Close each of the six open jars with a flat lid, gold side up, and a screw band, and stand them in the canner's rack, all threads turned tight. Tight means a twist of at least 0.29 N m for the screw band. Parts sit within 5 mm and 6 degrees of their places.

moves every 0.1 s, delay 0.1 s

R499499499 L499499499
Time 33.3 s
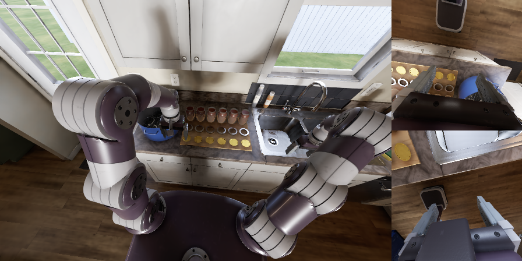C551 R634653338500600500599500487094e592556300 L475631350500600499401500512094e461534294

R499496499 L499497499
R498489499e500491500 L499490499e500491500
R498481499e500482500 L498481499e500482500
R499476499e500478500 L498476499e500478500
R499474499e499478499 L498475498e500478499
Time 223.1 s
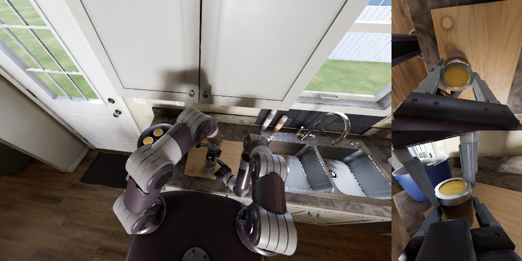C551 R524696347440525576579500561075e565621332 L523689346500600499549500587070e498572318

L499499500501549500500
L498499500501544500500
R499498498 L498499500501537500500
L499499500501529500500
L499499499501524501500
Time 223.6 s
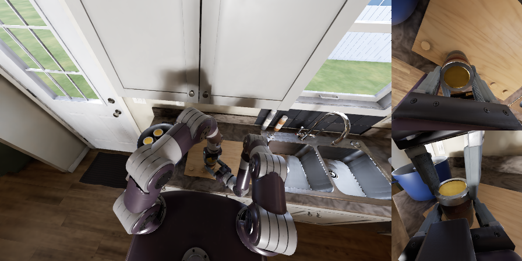C551 R524696347441525576579500561075e564621332 L523689346500600499598500519070e498572318

L499499499501522501500
L498499499501521500500
L498499499501519500500
L498499498500515501500
hold
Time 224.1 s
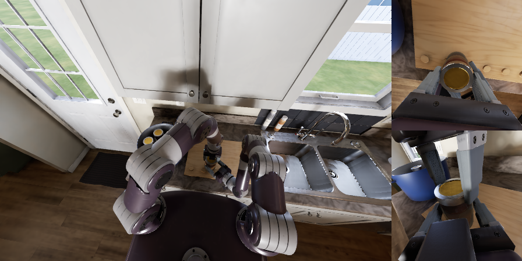C551 R524696347443526578581500559075e563622332 L524689346500600500599500486071e498573318

L498499498
hold
L498499498500502500500
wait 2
R499499499500499500519
hold
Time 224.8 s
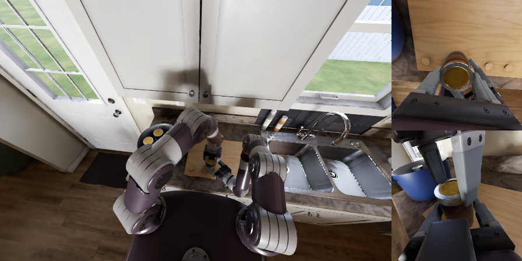C551 R524696347442526577580500560075e564621332 L523689346500600500597500478071e498572318

hold
hold
R499499499500499500500 L497492503
L492486509
R501496496 L487479513500497500500
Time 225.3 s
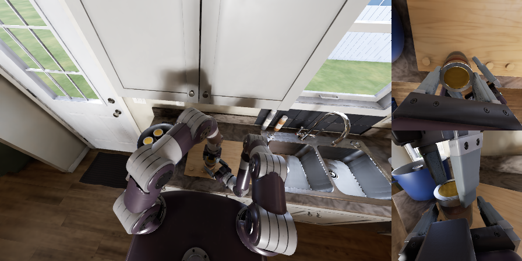C551 R524696347441526576579500561094e564621332 L523689347500600500597500476071e497572318

R505491490 L482471513500493500500
R509487485 L479463510501484499500
R512484482 L474457505501472499500
R513482480 L470454501500464500500
R513481480 L468455500500462500500
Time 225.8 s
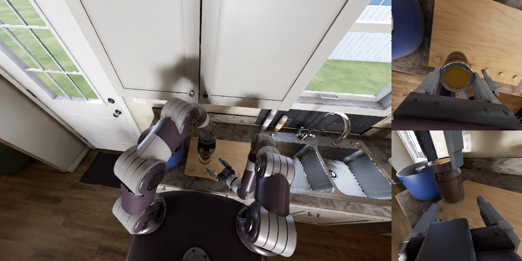C551 R527692342441526576579500561094e574618328 L515676352500600500600500494071e487561316

R512483482 L466460501500461500500
R510487486 L462466503500461500500
R506491491 L457475503500461500500
R502496496 L453483504500461500500
L449489505500461500500
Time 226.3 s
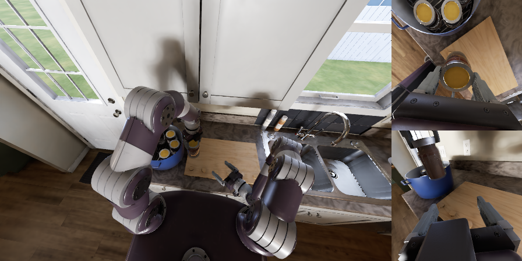C551 R534684333441526576579500561094e590613321 L493655355500600500574500567071e472548309

L446493505500461500500
L446496505500461500500
L445497505500461501500
R500499498 L445498505500460501500
L445497505500460500500
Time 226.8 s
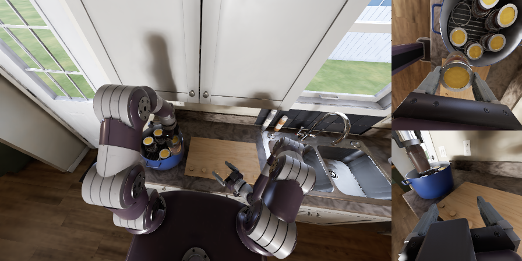C551 R535684333441526576579500561094e591613320 L468652358501600500517500599071e460546308

L444497505500461500500
L444497506501461501500
L447499506501462501500
L450502505500464500500
L462514503500472500500
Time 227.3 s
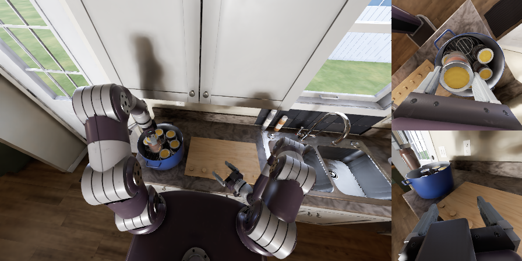C551 R535684333441526576579500561094e591613320 L436653362500600500440500580071e447548312

L480529501501485501500
L494540500500494501500
L500543499
L502539498
L501529499
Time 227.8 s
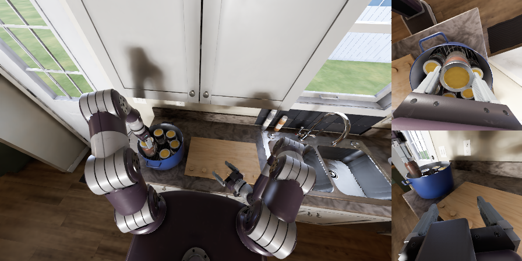C551 R535684333441526576579500561094e591613320 L425671363500600499421500561071e439559321

L501517498
hold
L501498498
hold
hold
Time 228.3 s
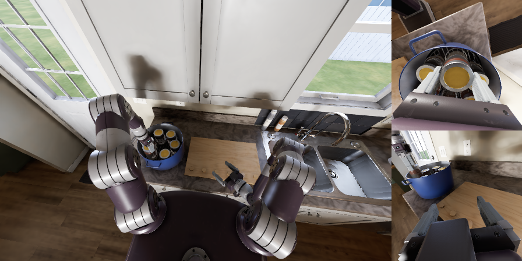C551 R535684333441526576579500561094e592613320 L425680363500600499421500561071e438565325

hold
hold
R501500499 L501496499
hold
R501499498
R501499498
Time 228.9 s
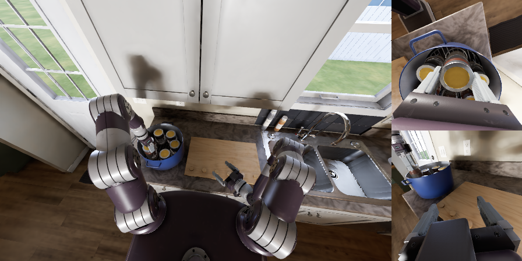C551 R535684333441526576579500561094e592613320 L425680363500600499421500561071e438565325

hold
hold
L500499498
L500501497
L500505497
L500509498
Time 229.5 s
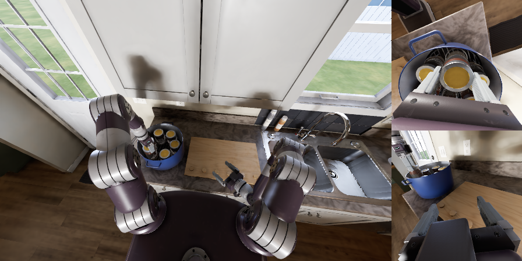C551 R535684333441526576579500561094e592613320 L425681363500600500421500561071e437565326

L501512499501500499500
L501513499
L500516499
L500519499
L501514498
